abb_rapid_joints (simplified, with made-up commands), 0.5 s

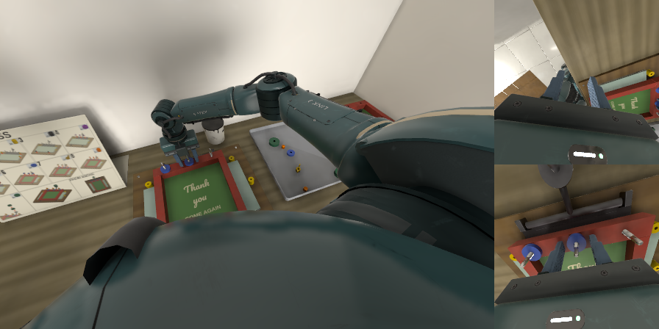R joints 79 11 -99 65 -96 76 -116, 537 -47 879, 1 -1 -100, -15 -99 1, 47. L joints 88 87 -83 129 -87 95 -92, 318 351 1036, -1 0 -100, 71 -71 -1, 45. Torso joints 446. Base. Head -31 53. Camera 93 -38 1366, 52 -31 -80, -51 -86 0
T_ROB_R: MoveAbsJ [79.4,11.5,-98.7,65.0,-95.7,76.2,-116.3], v10, fine, tool0;
T_ROB_R: g_MoveTo 47.3;
T_ROB_L: MoveAbsJ [88.3,86.9,-83.3,129.4,-86.6,94.6,-92.4], v10, fine, tool0;
T_ROB_L: g_MoveTo 45.3;
Set_torso [446.4];
Set_base [0.0,0.0,0.0];
Set_head [-30.9,53.0];

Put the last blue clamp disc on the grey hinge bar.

T_ROB_R: MoveAbsJ [84.2,14.0,-96.4,70.2,-93.4,80.5,-114.2], v150, fine, tool0;
